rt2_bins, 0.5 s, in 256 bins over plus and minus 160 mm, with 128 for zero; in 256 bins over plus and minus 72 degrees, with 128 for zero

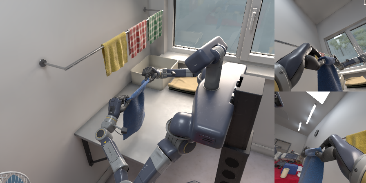R 435 -159 1126, -3 98 -20, 21 20 96, 0, tips 21 38 123, 16 56 125, 7 45 63, -10 43 56, -22 42 51. L 438 53 1125, -6 -98 -20, -21 21 -95, 0, tips 21 -40 123, 16 -56 125, 7 -45 63, -10 -43 56, -22 -42 51. Base. Camera -113 825 1808, 44 -70 -56, -87 -49 -7

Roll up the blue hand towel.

0 126 127 123 127 86 129 254 128 128 128 128 128 128 128 128 128 128 128 128 128 128 128 126 128 123 128 86 128 255 128 128 128 128 129 128 128 128 128 128 128 128 128 128 128 128 128 128
